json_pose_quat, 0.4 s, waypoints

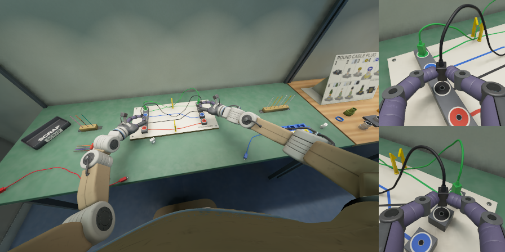R 648 -185 862, 82 46 -33, 49 -87 1, 6, tips 0 -10 146, 0 12 146. L 600 163 862, 85 -41 -34, -43 -90 0, 6, tips 0 12 145, 0 -11 146. Base. Camera 96 -14 1369, 61 -11 -78, -17 -99 0
{"right": {"position": [0.648, -0.185, 0.862], "rotation": [0.144, -0.789, -0.211, -0.559], "gripper": 0.006, "thumb": [0.000, -0.010, 0.146], "index": [0.000, 0.012, 0.146]}, "left": {"position": [0.600, 0.163, 0.862], "rotation": [0.128, 0.797, -0.180, 0.562], "gripper": 0.006, "thumb": [0.000, 0.012, 0.145], "index": [0.000, -0.011, 0.146]}, "base": [0.000, 0.000, 0.000]}

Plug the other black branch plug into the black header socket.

{"right": {"rotation": [0.144, -0.791, -0.211, -0.556], "gripper": 0.000, "thumb": [0.000, 0.011, 0.134], "index": [0.000, -0.024, 0.122]}, "left": {"position": [0.601, 0.165, 0.860], "rotation": [0.127, 0.797, -0.181, 0.563], "gripper": 0.000, "thumb": [0.000, -0.012, 0.133], "index": [0.000, 0.023, 0.125]}}
